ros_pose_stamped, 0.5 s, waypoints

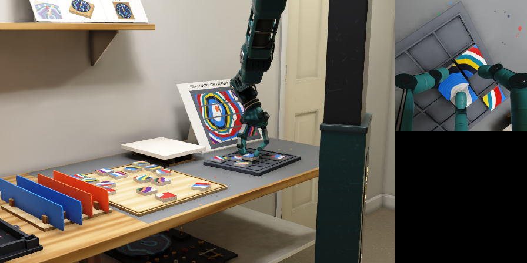R 244 -353 57, 10 30 -95, 98 15 14, 46, tips 0 -30 153, 32 18 152, -24 14 153. Base. Camera -233 1374 479, 35 -92 -19, -93 -36 0
pose: {position: {x: 0.2438, y: -0.3531, z: 0.0574}, orientation: {x: -0.637, y: -0.754, z: -0.147, w: 0.061}}
gripper: {position: 0.0462}
thumb: {thumb_x: 0.0000, thumb_y: -0.0296, thumb_z: 0.1526}
index: {index_x: 0.0318, index_y: 0.0184, index_z: 0.1521}
middle: {middle_x: -0.0241, middle_y: 0.0139, middle_z: 0.1526}
base: {forward: 0.0000, left: 0.0000, turn_left: 0.000}

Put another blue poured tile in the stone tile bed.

pose: {position: {x: 0.2387, y: -0.3533, z: 0.0442}, orientation: {x: -0.637, y: -0.752, z: -0.159, w: 0.069}}
gripper: {position: 0.0310}
thumb: {thumb_x: 0.0000, thumb_y: -0.0202, thumb_z: 0.1494}
index: {index_x: 0.0320, index_y: 0.0182, index_z: 0.1521}
middle: {middle_x: -0.0110, middle_y: 0.0060, middle_z: 0.1468}
